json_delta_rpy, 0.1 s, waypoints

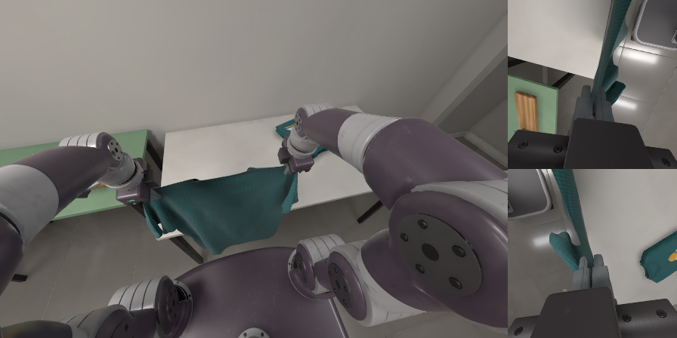R 323 -200 1269, 24 0 -97, 97 -1 24, 6. L 325 193 1270, 23 0 -97, -97 1 -23, 7. Base. Camera 13 -17 1709, 60 -14 -79, -23 -97 0

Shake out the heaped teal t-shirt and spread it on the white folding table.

{"right": {"position": {"x": 0.1, "y": -0.5, "z": -19.3}, "rotation": {"roll": 0.0, "pitch": -0.1, "yaw": 0.0}, "grip": 0.05}, "left": {"position": {"x": 0.2, "y": -0.1, "z": -19.3}, "rotation": {"roll": 0.1, "pitch": -0.1, "yaw": 0.0}, "grip": 0.05}, "base": {"forward": 0.6, "left": -0.3, "turn_left": 0.0}}
